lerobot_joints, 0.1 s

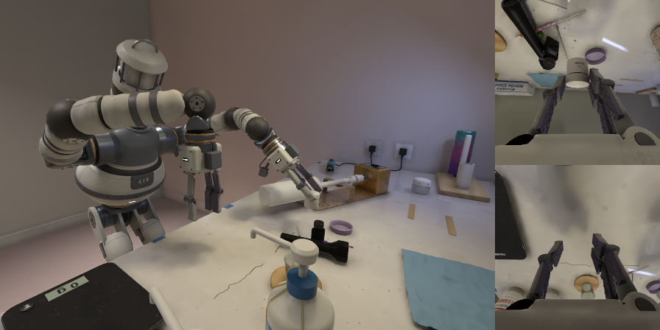R joints 138 14 78 57 -69 -96 41, 541 -108 118, 0 0 -100, -1 100 0, 50. L joints 138 14 65 63 -103 -61 68, 699 140 121, 68 15 -71, -22 97 -1, 40. Torso joints 346. Camera 915 -441 337, -58 78 -23, 80 60 1
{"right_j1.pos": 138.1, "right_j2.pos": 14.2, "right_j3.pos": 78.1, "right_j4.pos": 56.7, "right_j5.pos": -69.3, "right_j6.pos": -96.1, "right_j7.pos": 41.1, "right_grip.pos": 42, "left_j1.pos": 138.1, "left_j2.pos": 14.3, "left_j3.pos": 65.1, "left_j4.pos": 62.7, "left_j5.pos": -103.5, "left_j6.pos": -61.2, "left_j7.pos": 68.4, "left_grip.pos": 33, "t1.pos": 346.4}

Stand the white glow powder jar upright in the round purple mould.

{"right_j1.pos": 138.2, "right_j2.pos": 14.1, "right_j3.pos": 78.1, "right_j4.pos": 56.5, "right_j5.pos": -69.2, "right_j6.pos": -96.2, "right_j7.pos": 41.0, "right_grip.pos": 42, "left_j1.pos": 133.0, "left_j2.pos": 11.6, "left_j3.pos": 65.6, "left_j4.pos": 46.1, "left_j5.pos": -100.7, "left_j6.pos": -56.7, "left_j7.pos": 57.1, "left_grip.pos": 30, "t1.pos": 345.9}
